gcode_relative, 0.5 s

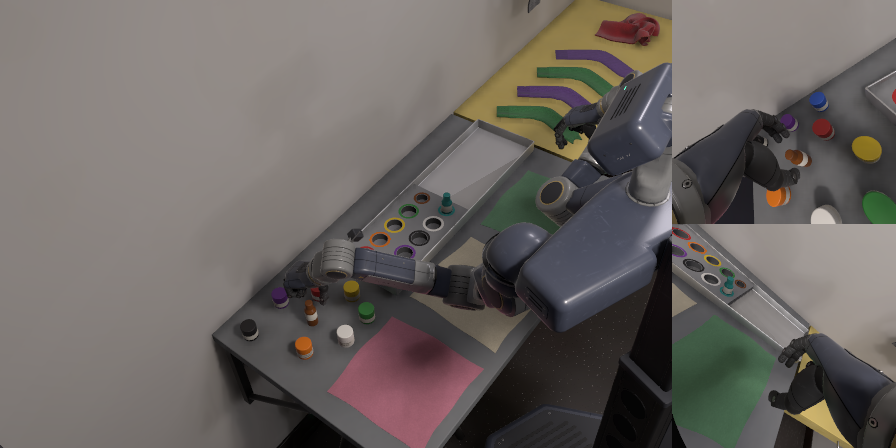R 475 -293 980, 0 0 -100, 92 40 0, 46, tips 15 16 124, 24 77 125, 7 77 125, -10 40 66, -22 39 59. L 484 460 903, 0 0 -100, -89 -45 0, 50, tips 15 -14 124, 24 -79 126, 6 -79 125, -10 -40 66, -22 -39 60. Base. Camera -513 774 2207, 64 -26 -72, -47 -87 -11

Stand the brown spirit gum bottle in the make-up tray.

T1 G91 G1 X0.0 Y0.0 Z0.0 A0.0 B0.0 C0.0 S46.6
T2 G91 G1 X1.4 Y6.9 Z-8.8 A-0.2 B0.2 C-0.1 S50.0
